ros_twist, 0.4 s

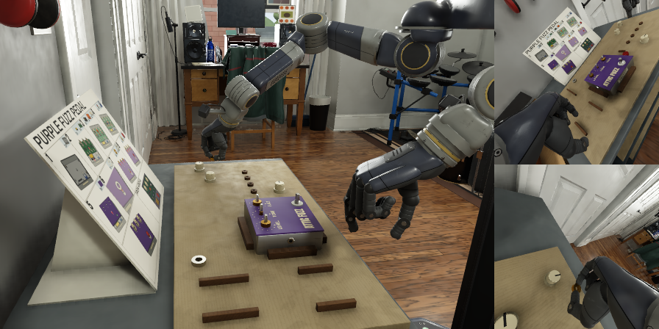R 579 -375 35, -1 2 -100, 50 -86 -3, 5, tips 18 33 106, 18 60 108, 6 45 63, -10 42 57, -21 41 52. L 397 225 131, 2 -1 -100, -91 42 -2, 28, tips 15 -17 124, 15 -76 125, 6 -43 74, -10 -40 66, -21 -39 59. Base. Camera 669 680 405, -17 -93 -34, -99 17 1

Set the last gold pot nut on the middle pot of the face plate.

right_twist: {linear: {x: 0.000, y: 0.011, z: 0.031}, angular: {x: 0.00, y: 0.00, z: 0.04}}
right_gripper: {position: 0.000}
right_thumb: {thumb_x: 0.000, thumb_y: 0.000, thumb_z: 0.000}
right_index: {index_x: 0.000, index_y: 0.000, index_z: 0.000}
right_middle: {middle_x: 0.000, middle_y: 0.000, middle_z: 0.000}
right_ring: {ring_x: 0.000, ring_y: 0.000, ring_z: 0.000}
right_little: {little_x: 0.000, little_y: 0.000, little_z: 0.000}
left_twist: {linear: {x: 0.000, y: 0.000, z: 0.000}, angular: {x: 0.00, y: 0.00, z: 0.00}}
left_gripper: {position: 0.027}
left_thumb: {thumb_x: 0.000, thumb_y: 0.000, thumb_z: 0.000}
left_index: {index_x: 0.000, index_y: 0.000, index_z: 0.000}
left_middle: {middle_x: 0.000, middle_y: 0.000, middle_z: 0.000}
left_ring: {ring_x: 0.000, ring_y: 0.000, ring_z: 0.000}
left_little: {little_x: 0.000, little_y: 0.000, little_z: 0.000}
cmd_vel: {linear: {x: 0.000, y: 0.000}, angular: {z: 0.000}}
